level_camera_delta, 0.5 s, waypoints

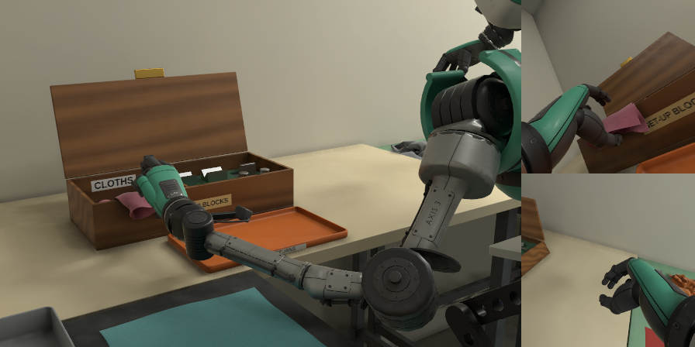R 457 192 1465, -43 86 -27, -53 0 85, 18, tips 15 31 124, 24 63 125, 6 63 125, -10 41 66, -21 39 60. L -209 335 1071, -48 42 77, 23 91 -35, 70, tips 15 -4 124, 24 -89 125, 6 -89 125, -10 -40 66, -21 -39 60. Base. Camera 434, 0 27 96, 100 1 0

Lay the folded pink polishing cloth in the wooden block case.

R500500501500501500501t500500500i500501500m500500500r500500500l500500499 L501498497500500500493t500493500i500503500m500503500r500500498l500500498 B500500500
